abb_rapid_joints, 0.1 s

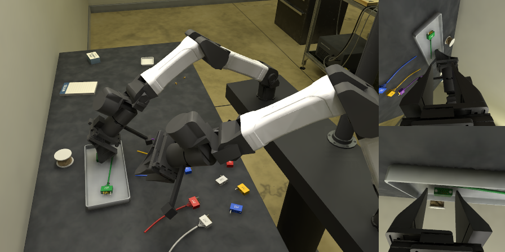R joints 11 61 58 18 102 13, 682 -211 17, 70 -9 -71, 12 99 0, 50. L joints 23 31 94 -1 68 -74, 592 46 150, 57 -65 -51, 67 -1 74, 34. Camera 665 611 736, -25 -75 -61, -95 31 0
T_ROB_R: MoveAbsJ [10.6,60.6,58.5,17.7,102.5,12.6], vmax, fine, tool0;
T_ROB_R: g_MoveTo 50.5;
T_ROB_L: MoveAbsJ [23.2,30.5,94.2,-1.1,68.2,-73.8], vmax, fine, tool0;
T_ROB_L: g_MoveTo 33.9;

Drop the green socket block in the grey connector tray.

T_ROB_R: MoveAbsJ [10.7,60.3,58.6,17.7,102.6,12.5], vmax, fine, tool0;
T_ROB_R: g_MoveTo 50.3;
